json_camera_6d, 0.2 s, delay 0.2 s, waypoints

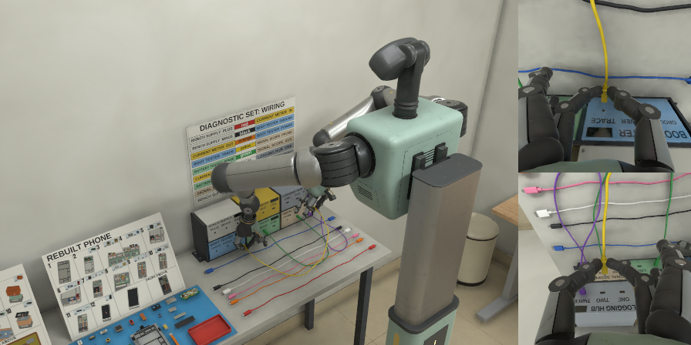R 226 139 2007, -7 78 62, -82 31 -48, 3, tips 0 -12 144, 23 78 145, 0 9 146, -23 78 145. L -53 294 1986, -8 76 64, -86 28 -44, 3, tips 0 12 144, 23 -78 145, 0 -9 146, -23 -77 145. Base. Camera 1299, -3 -86 -50
{"right": {"position": [0.226, 0.139, 2.007], "rotation": [0.569, 0.545, -0.616, -0.819, 0.312, -0.481], "gripper": 0.003, "thumb": [0.000, -0.012, 0.144], "index": [0.023, 0.078, 0.145], "middle": [0.000, 0.009, 0.146], "ring": [-0.023, 0.078, 0.145]}, "left": {"position": [-0.053, 0.294, 1.986], "rotation": [0.513, 0.584, -0.630, -0.855, 0.280, -0.436], "gripper": 0.003, "thumb": [0.000, 0.012, 0.144], "index": [0.023, -0.078, 0.145], "middle": [0.000, -0.009, 0.146], "ring": [-0.023, -0.077, 0.145]}, "base": [0.000, 0.000, 0.000]}

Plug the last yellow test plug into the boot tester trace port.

{"right": {"position": [0.226, 0.139, 2.007], "rotation": [0.569, 0.545, -0.616, -0.819, 0.312, -0.481], "gripper": 0.000, "thumb": [0.000, 0.010, 0.132], "index": [0.023, 0.079, 0.145], "middle": [0.000, -0.023, 0.124], "ring": [-0.023, 0.077, 0.146]}, "left": {"position": [-0.058, 0.289, 1.992], "rotation": [0.512, 0.584, -0.630, -0.855, 0.280, -0.436], "gripper": 0.000, "thumb": [0.000, -0.014, 0.129], "index": [0.023, -0.079, 0.144], "middle": [0.000, 0.033, 0.115], "ring": [-0.023, -0.078, 0.145]}, "base": [0.000, 0.000, 0.001]}
